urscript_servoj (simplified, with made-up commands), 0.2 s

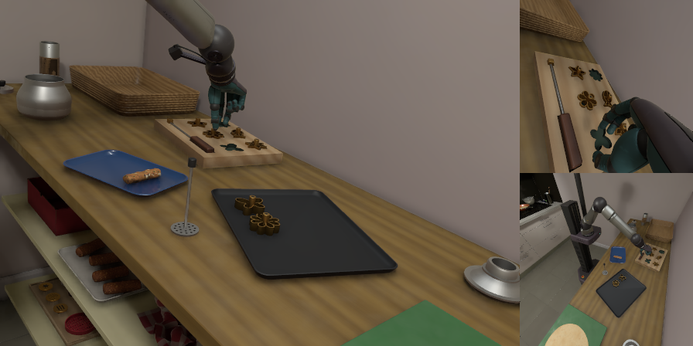R joints 21 47 17 79 34 30 -74, 693 -13 102, 7 3 -100, 82 57 8, 33, tips 15 23 124, 24 71 125, 6 71 125, -10 40 66, -22 39 60. Torso joints 700. Base. Camera -30 -936 412, 65 68 -34, 75 -64 15
servoj([0.3666, 0.8209, 0.2959, 1.3703, 0.6006, 0.5212, -1.2857])
rq_move(167)
set_thumb([0.015, 0.023, 0.124])
set_index([0.024, 0.071, 0.125])
set_middle([0.006, 0.071, 0.125])
set_ring([-0.010, 0.040, 0.066])
set_little([-0.022, 0.039, 0.060])
set_torso([0.700])
set_base([0.000, 0.000, 0.0000])

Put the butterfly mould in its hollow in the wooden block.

servoj([0.5170, 0.7920, 0.3257, 1.4308, 0.6228, 0.5491, -1.3757])
set_thumb([0.015, 0.022, 0.124])
set_middle([0.006, 0.072, 0.125])
set_little([-0.022, 0.040, 0.059])
set_base([0.000, 0.000, -0.0001])
